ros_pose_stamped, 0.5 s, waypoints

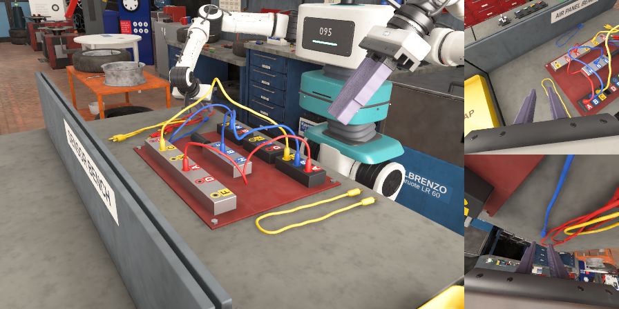R 369 -349 933, -59 -53 -61, 67 -75 0, 30. L 482 384 1134, 51 -23 -83, -41 -91 0, 30. Base. Camera 1001 838 1342, -49 -77 -41, -85 53 1
right_pose: {position: {x: 0.3692, y: -0.3494, z: 0.9334}, orientation: {x: 0.839, y: 0.320, z: -0.412, w: 0.156}}
right_gripper: {position: 0.0299}
left_pose: {position: {x: 0.4818, y: 0.3838, z: 1.1336}, orientation: {x: 0.934, y: -0.203, z: 0.289, w: 0.061}}
left_gripper: {position: 0.0295}
base: {forward: 0.0000, left: 0.0000, turn_left: 0.000}

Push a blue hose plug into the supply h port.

right_pose: {position: {x: 0.3713, y: -0.3495, z: 0.9136}, orientation: {x: 0.840, y: 0.319, z: -0.411, w: 0.156}}
left_pose: {position: {x: 0.4818, y: 0.3838, z: 1.1334}, orientation: {x: 0.932, y: -0.209, z: 0.291, w: 0.062}}
base: {forward: 0.0005, left: 0.0000, turn_left: 0.000}
